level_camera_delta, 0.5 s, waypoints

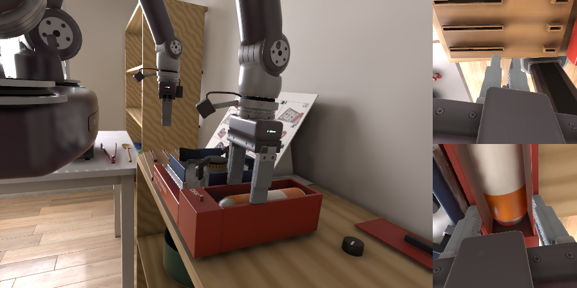R 64 165 418, -4 100 -2, 41 0 -91, 72. L -150 115 795, 0 100 -1, 16 -1 -99, 14. Base. Camera 262, 2 22 98, 100 -7 0

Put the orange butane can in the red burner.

R500486500500500500501 B500500500
